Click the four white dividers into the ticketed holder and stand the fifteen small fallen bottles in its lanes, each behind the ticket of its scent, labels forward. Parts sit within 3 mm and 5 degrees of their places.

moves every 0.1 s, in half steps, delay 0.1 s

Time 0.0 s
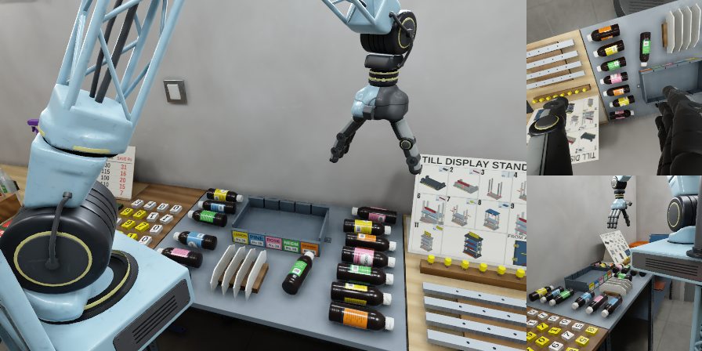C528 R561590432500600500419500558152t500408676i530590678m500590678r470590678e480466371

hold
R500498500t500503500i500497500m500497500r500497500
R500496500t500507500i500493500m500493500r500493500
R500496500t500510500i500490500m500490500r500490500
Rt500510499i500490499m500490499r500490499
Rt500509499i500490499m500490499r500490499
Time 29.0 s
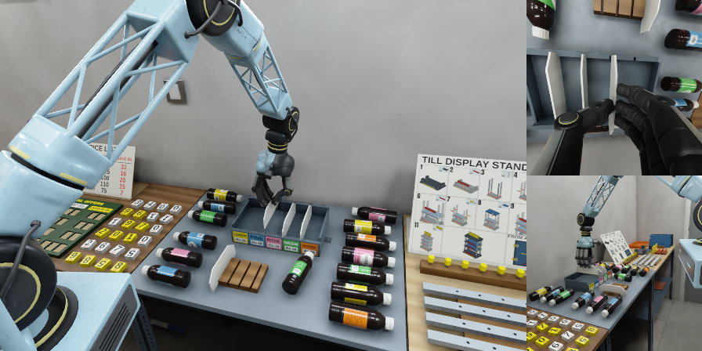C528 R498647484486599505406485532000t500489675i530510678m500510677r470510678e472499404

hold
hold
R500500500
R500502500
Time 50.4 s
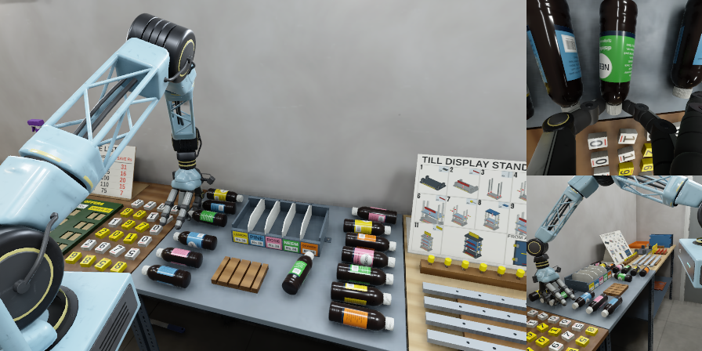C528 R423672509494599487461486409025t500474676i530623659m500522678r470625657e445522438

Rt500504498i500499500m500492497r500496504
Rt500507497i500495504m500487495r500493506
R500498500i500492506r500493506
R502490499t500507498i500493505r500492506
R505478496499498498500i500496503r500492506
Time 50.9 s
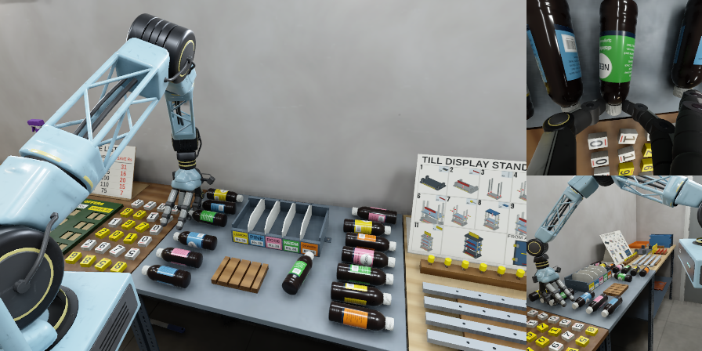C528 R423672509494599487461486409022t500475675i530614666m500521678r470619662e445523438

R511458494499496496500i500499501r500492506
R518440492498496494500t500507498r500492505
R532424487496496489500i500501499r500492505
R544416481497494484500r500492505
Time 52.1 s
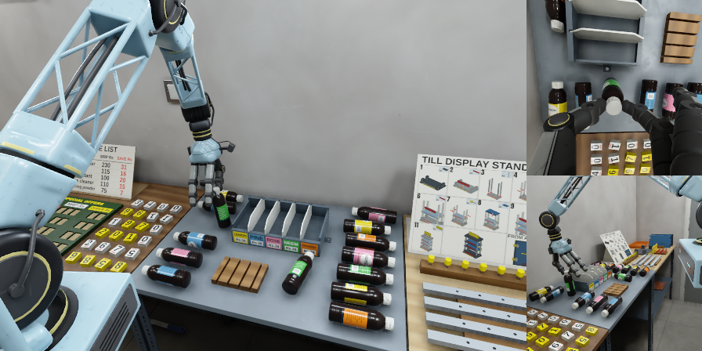C528 R452641497510599488467492406022t500475675i530603673m500521678r470599675e449496419

R519482494506500517500
R511488496505500513500i500498501
R504494499503500508500
hold
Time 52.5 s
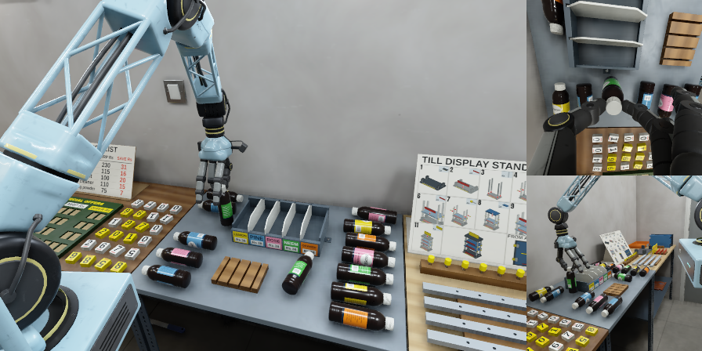C528 R457638495499600492468492406022t500475675i530602674m500521678r470599675e458495412

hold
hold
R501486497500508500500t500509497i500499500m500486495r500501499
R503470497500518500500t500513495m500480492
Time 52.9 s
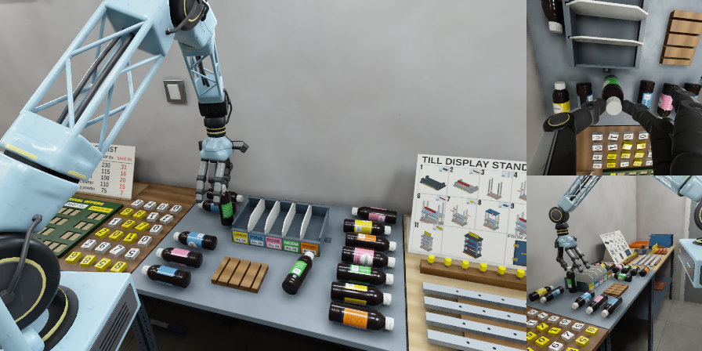C528 R457638495498600492468492406022t500475675i530601674m500521678r470599675e459495411

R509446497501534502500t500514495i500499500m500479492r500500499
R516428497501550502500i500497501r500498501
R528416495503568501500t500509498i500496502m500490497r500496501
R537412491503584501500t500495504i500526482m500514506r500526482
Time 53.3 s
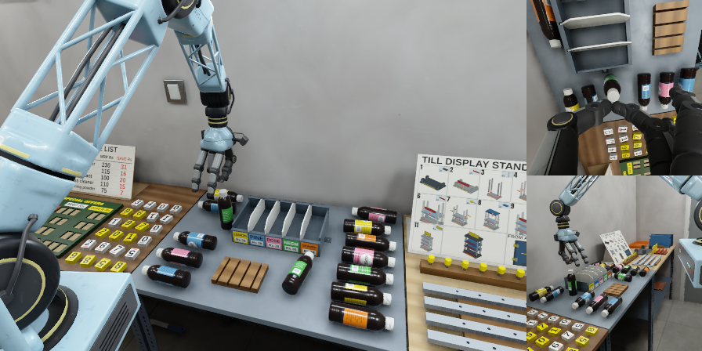C528 R459628495495600494446492416000t500485672i530599675m500505672r470599674e457489406

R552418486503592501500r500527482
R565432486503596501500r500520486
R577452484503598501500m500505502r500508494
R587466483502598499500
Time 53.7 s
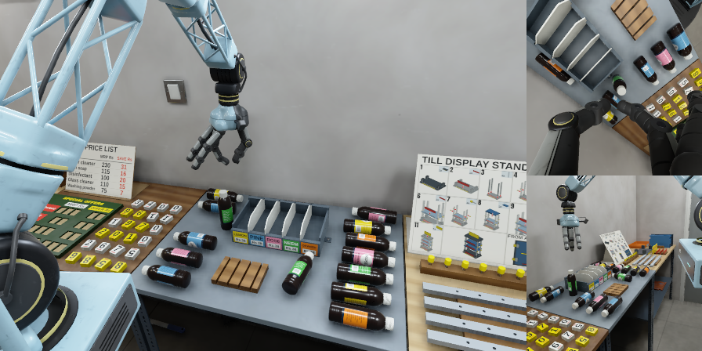C528 R469610492492600501406493468012t500481675i530622659m500517677r470622659e452479397

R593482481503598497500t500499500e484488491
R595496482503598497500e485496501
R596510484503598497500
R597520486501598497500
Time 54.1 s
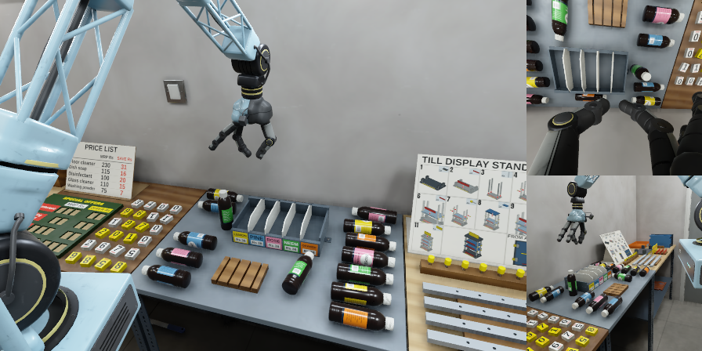C528 R489606489496600508409493540014t500480676i530624657m500518678r470625657e450476394

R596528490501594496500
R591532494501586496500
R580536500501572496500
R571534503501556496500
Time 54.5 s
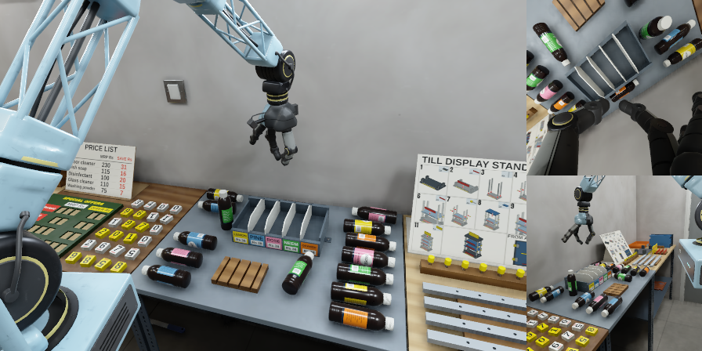C528 R509611486503600509456494590015t500480676i530624657m500518678r470625657e450481400

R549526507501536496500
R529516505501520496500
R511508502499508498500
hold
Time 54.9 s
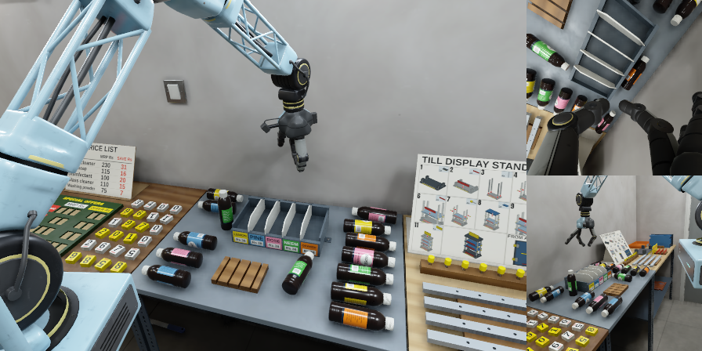C528 R521617487508599507486494599015t500480676i530624657m500518678r470625657e452487407

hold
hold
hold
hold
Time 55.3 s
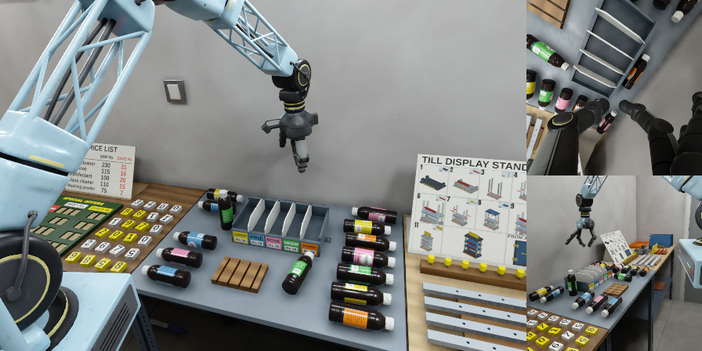C528 R521617487508599507486494599015t500480676i530624657m500518678r470625657e453488407

R472504503500490500500t500496500m500503500
R441510506501474502500t500493500m500507500
R408516510501444502500t500490500m500510500
R392522512499418504500
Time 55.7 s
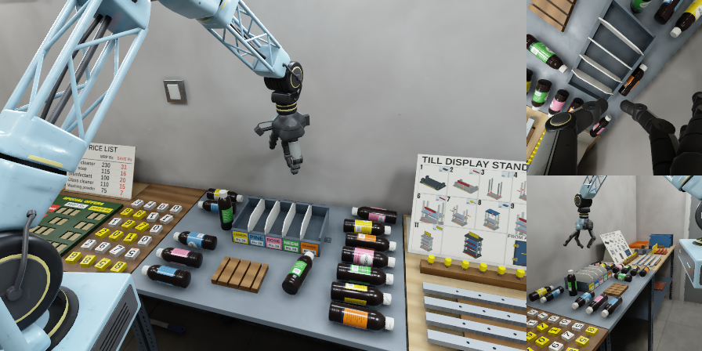C528 R513619488506599508473494596022t500476676i530624657m500522678r470625657e451486406

R382524513498406507500
R380526514496404508500
R378528514496402506500
R380532514495402504500
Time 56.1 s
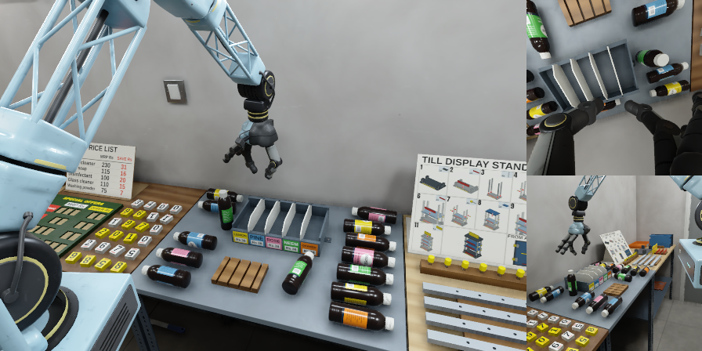C528 R487624491497600507417494556035t500470676i530624657m500528678r470625657e452484403

R382536515495404504500
R389538515495410504500e497522528
R413538511497436503500
R441536507497464503500
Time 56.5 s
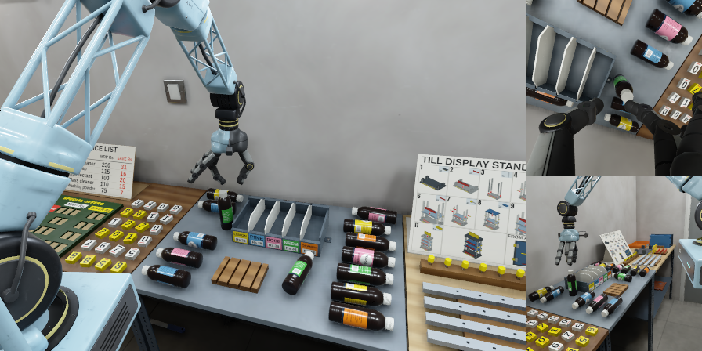C528 R463632494493600500401493491035t500470676i530624657m500528678r470625657e452487407

R472522503499486503500
hold
hold
hold
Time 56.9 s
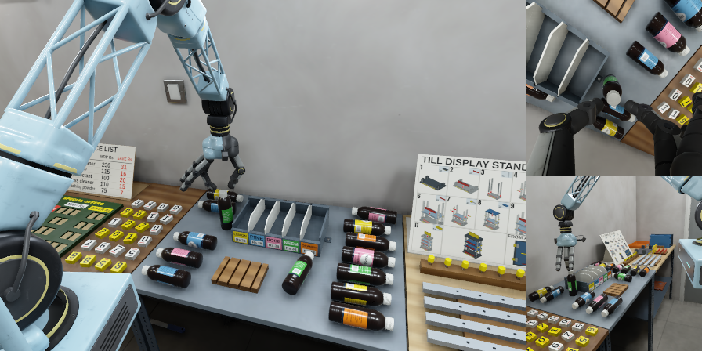C528 R457636495492600498402492481035t500470676i530624657m500528678r470625657e451490410

R499524498t500502500m500498500
R497546497m500496499r500499501
R497538499t500507498i500497503m500489497r500495504
R500516500t500502500i500501500m500498500r500500499
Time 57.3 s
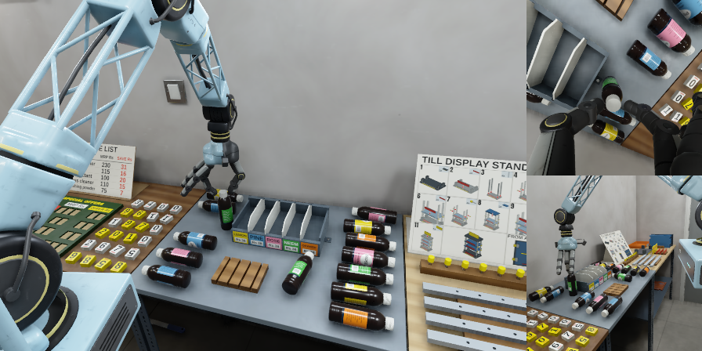C528 R457642494492600498402492481031t500471676i530624657m500526678r470624657e452492412

Rt500504500m500497501r500501499
Rt500501500i500501499m500500501
R500500500t500506498i500496503m500490497r500498502
Rt500511496i500493506m500482493r500493506
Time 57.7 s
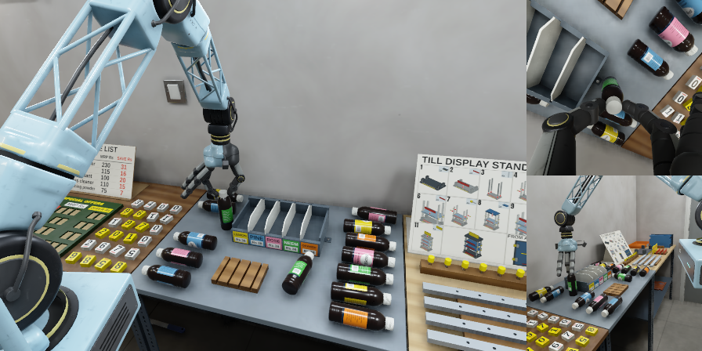C528 R457643494492600499402492481025t500474675i530624657m500522678r470625657e453493413

Rt500513496i500492506m500480492r500493506
Rt500514496i500492506r500492506
R500496500i500492506m500481493r500492506
R502486499500506500500i500492505r500492506
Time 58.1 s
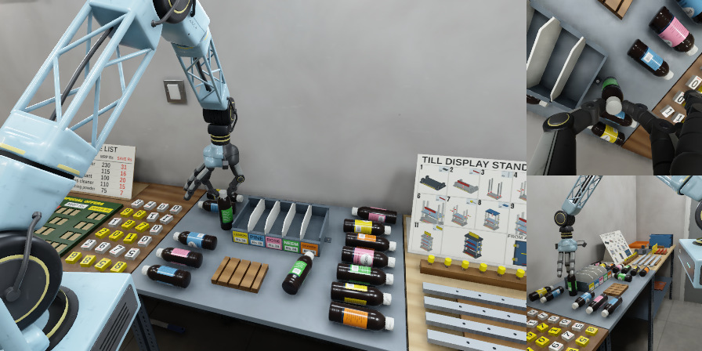C528 R457643494492600499402492481021t500476675i530615664m500520677r470616664e453493413

R504472499500516500500i500492505r500492505
R507448496500532500500i500492505m500480492r500492505
R513426494499548498500i500492505r500492505
R523410492499564498500i500492505r500492505
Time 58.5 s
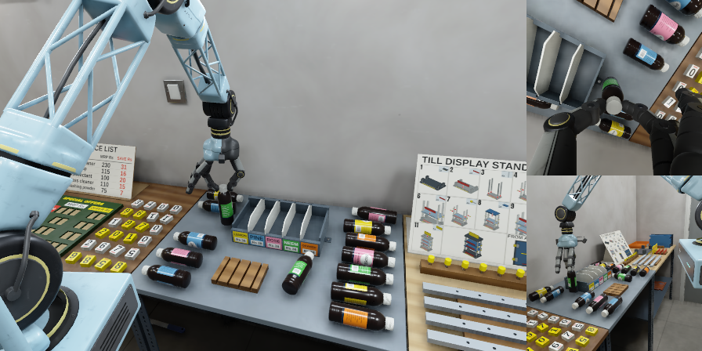C528 R458635494492600500400492498021t500476675i530606671m500520677r470606670e451489410

R532408489500578500500i500491504r500492504
R545414483498588501500
R558424478498594501500i500495502r500496502
R569440474500594500500r500496501
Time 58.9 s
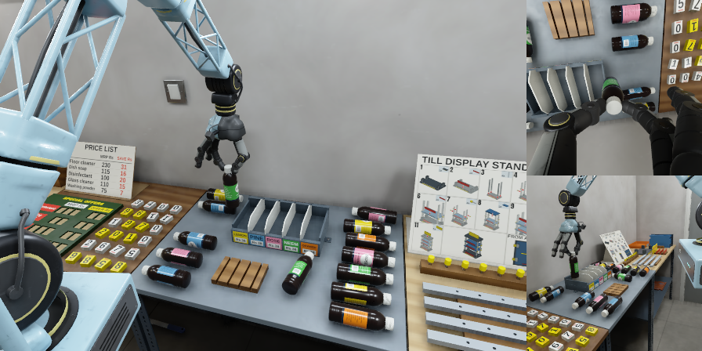C528 R466616491494600504417492555021t500476675i530596675m500520677r470598675e443478402

R578456469500594500500
R585474465498594501500
R591486463498594501500
R593500462500594500500
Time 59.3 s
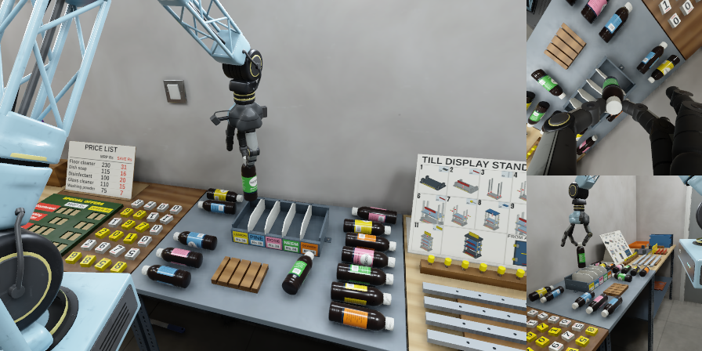C528 R484608484497600507474492596021t500476675i530595676m500520677r470594676e439473396

R590510461499594498500
R586520456499590498500
R582524455499584498500
R571526455500570500500e503516522
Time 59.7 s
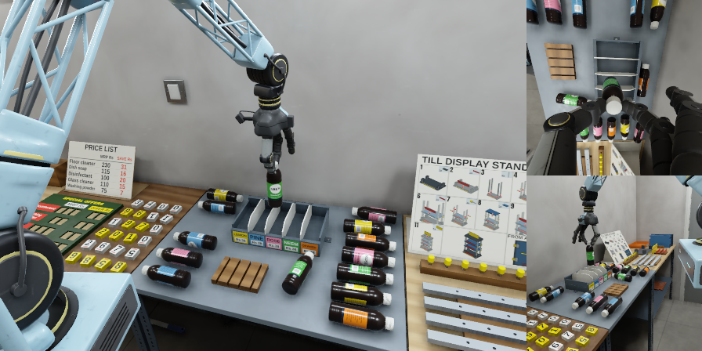C528 R503611475502600508541492591021t500476675i530595676m500520677r470594676e440475398

R556526460500552500500e505514520
R536520471499534498500e506510511
R521512480499518498500
R509506489499508498500
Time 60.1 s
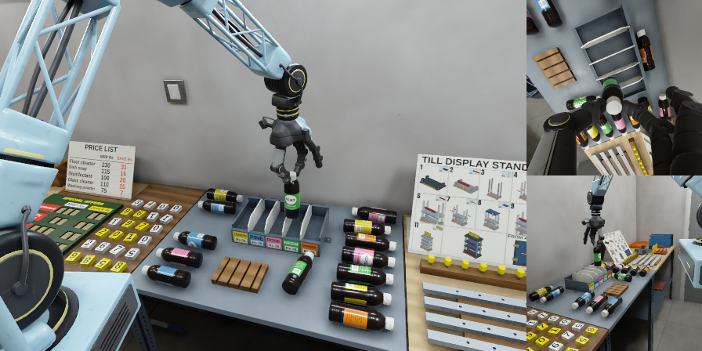C528 R514616468504600507570492571021t500476675i530595676m500520677r470594676e442478402

hold
hold
hold
R499512498500498500500
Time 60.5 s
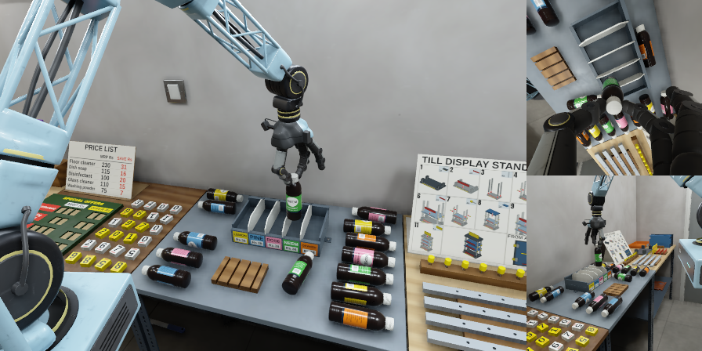C528 R515617467505600506571492569021t500476675i530595676m500520677r470594676e442478402

R499528496500496500500
R498546494
R498554494
R496552495
